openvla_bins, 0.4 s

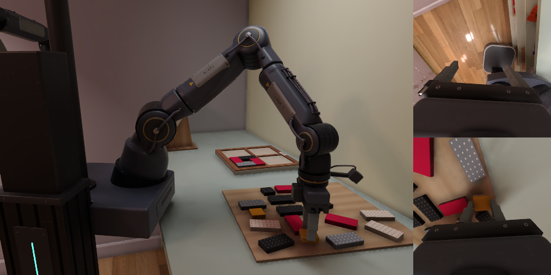R 245 221 696, 1 97 25, -12 25 -96, 38. L -588 -161 1148, 1 97 24, 99 3 -13, 110. Base. Camera 436, -1 -97 -25

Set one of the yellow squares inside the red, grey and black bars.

121 88 178 128 119 125 75 128 128 128 128 128 128 255 128 128 128
